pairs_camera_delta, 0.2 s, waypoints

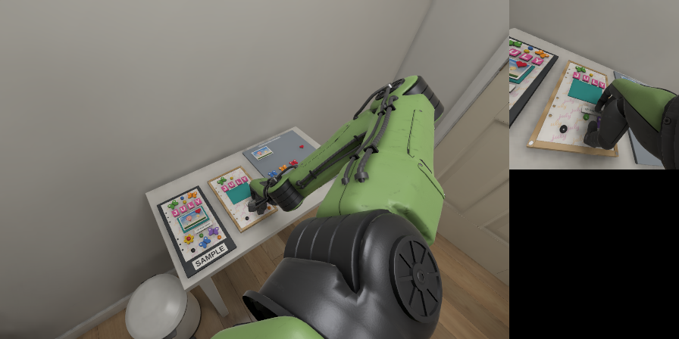R 4 114 711, -13 68 73, -31 -72 62, 12, tips 18 28 106, 17 66 108, 7 43 74, -10 40 66. Base. Head -51 48. Camera 617, 0 -67 -75

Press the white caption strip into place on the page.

position x=+0 y=+3 z=+3 rotation rx=-1.0 ry=-0.4 rz=+0.3 grip=+1 thumb thumb_x=+0 thumb_y=+0 thumb_z=+0 index index_x=+0 index_y=+0 index_z=+0 middle middle_x=+0 middle_y=+1 middle_z=+0 ring ring_x=+0 ring_y=+0 ring_z=-1 | base forward=+0 left=+0 turn_left=+0.0 | head pan=+0.1 tilt=+0.0
